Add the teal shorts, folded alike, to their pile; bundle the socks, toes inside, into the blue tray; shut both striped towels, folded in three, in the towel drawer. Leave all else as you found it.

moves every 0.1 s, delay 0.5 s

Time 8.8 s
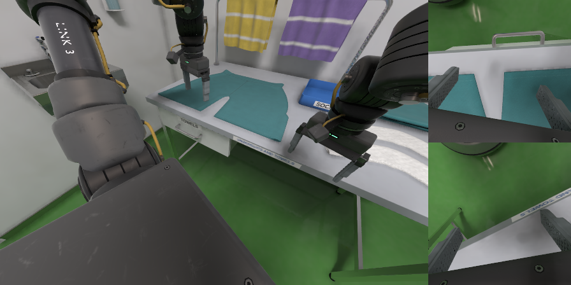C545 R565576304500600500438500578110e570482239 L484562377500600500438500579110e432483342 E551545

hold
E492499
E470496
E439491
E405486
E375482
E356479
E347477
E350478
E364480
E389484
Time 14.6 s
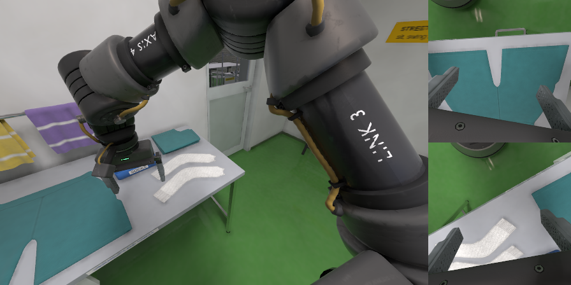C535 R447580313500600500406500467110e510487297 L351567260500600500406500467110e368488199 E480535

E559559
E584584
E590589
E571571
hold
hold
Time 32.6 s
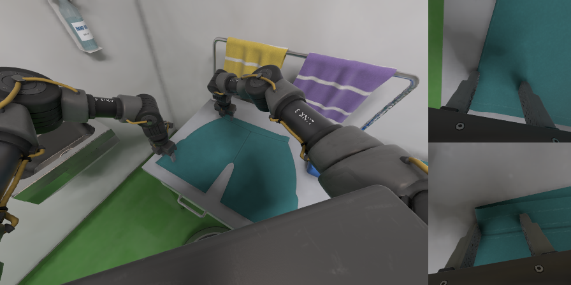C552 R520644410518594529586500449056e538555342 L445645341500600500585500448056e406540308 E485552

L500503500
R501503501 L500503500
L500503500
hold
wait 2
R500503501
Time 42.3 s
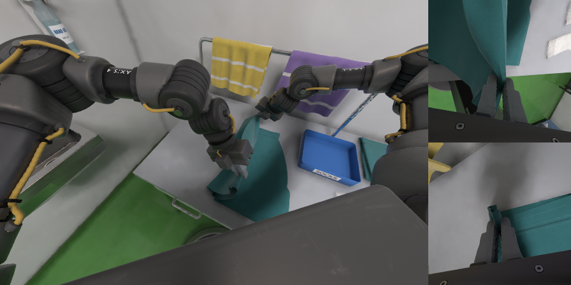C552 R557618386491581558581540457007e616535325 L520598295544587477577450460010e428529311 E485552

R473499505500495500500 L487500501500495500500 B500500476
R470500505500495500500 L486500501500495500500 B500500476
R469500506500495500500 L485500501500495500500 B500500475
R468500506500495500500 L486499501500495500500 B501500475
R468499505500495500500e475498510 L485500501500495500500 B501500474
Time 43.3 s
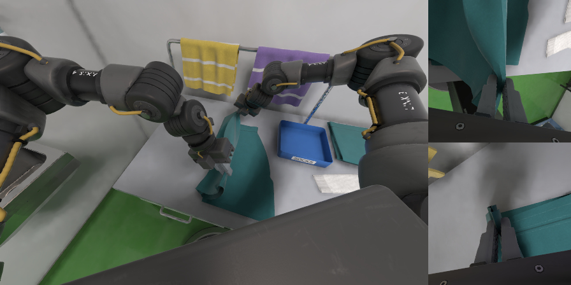C552 R530618393482582555587539470007e596535336 L508598297547587484582450472010e414529309 E485552

R468500502500495500500 L486500500500495500500 B500500476
R469500501500495500500 L486500499500495500500 B500500477
R470499500500495500500 L487499498500495500500 B500500479
R470499500501495500500 L486499498500495500500 B500500480
R470500499501495500500 L487500499500496500500 B500500481
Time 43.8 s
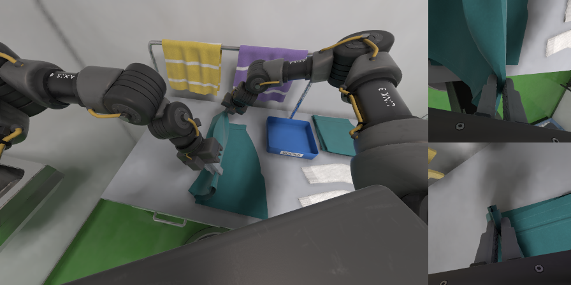C552 R516618394477581554589540477007e585535340 L502598297548587488584450478010e407529307 E485552

R472500499500496500500 L488500498500496500500 B501500482
R475500499500496500500 L489500498500496500500 B501500483
R477499499500496500500e481498501 L489500498500496500500 B500500484
R479499498500496501500 L490500498500497500500 B500500486
R480499497500497501500 L491500498500497500500 B500500488
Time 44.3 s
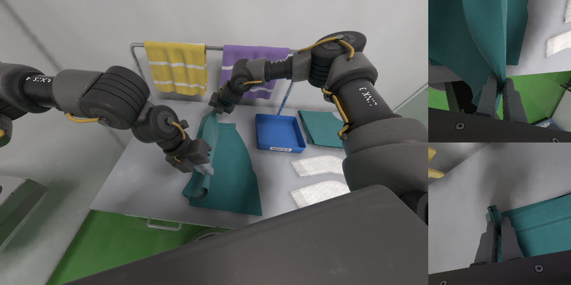C552 R501618395473581552591539485007e574536343 L495598297549587492585450486010e400529304 E485552

R481500498500497500500 L491500498500497500500 B500500490
R482500498 L492500499500497500500 B500500491
R485499498501498500500 L493499499500497500500 B500500493
R488499498501498500500 L495499498 B500500494
R491499499500498500500 L496499498500499500500 B500500496
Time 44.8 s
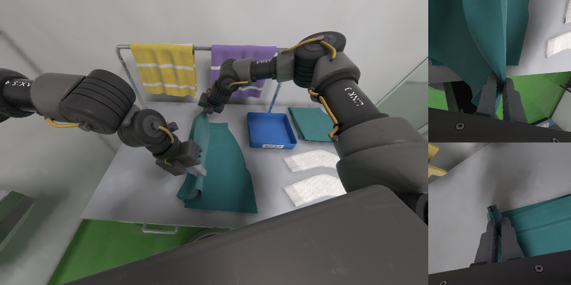C552 R487618395469581549591540492007e563537343 L489598296550587496586450492010e393529302 E485552

R492500499 L497500499500499500500
R493500499500499500500 L497500500
R494500499 L497500499500499500500
R496499499
hold
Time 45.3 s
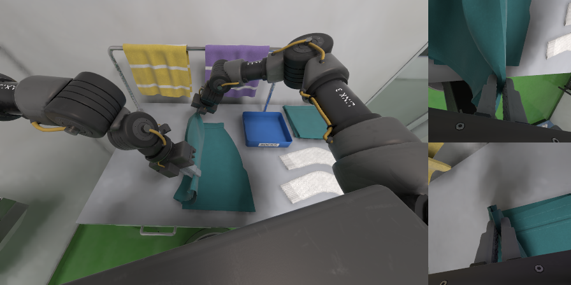C552 R480618394467581548592540496007e557538344 L486598295550587498586450496010e390529300 E485552

R500500500
hold
hold
hold
hold
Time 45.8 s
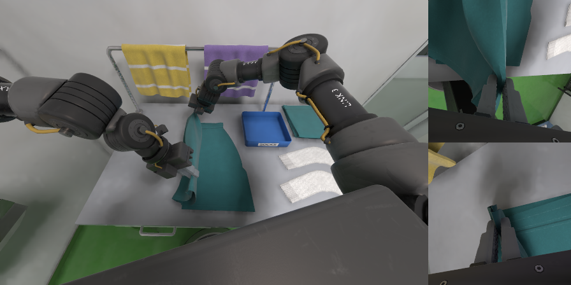C552 R477618393467581548592539497007e555538344 L484598295550587498587450497010e389529299 E485552

R503500499499500501500 L507501499
R506500499498499503500 L515503499500500501500
R511501498497498505500 L523506499
R514502498497497506500 L529508499500499501500
R516504498496497506500 L530510498500499501500
R515505498496498506500 L529512499
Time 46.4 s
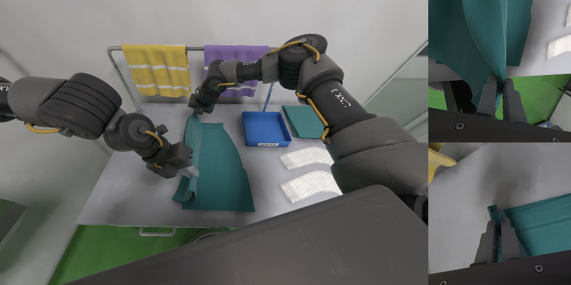C552 R477618393466581547592540497007e556538344 L485598295550587499587450497010e390529300 E485552

R514507499497499506500 L527515499500500501500
R514509500498499506500 L526518499500500501500
R514511500498498505500 L526520499500500502500
R514512500498498505500 L525521500501500502500
R513512500498498505500 L523523500501500504500
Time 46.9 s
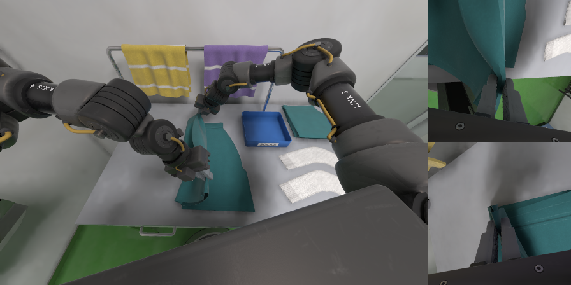C552 R483619393458581542588547498007e565540344 L496602294548588499588452498010e401531305 E485552

R512513500498499505500 L521524500500500505500
R511513500498499506500 L520525499500500506500e536507505
R510514499497498506500 L518526499500500506500
R510514500498498506500 L516527499501500507500
R508515500498498506500 L514528499501500508500
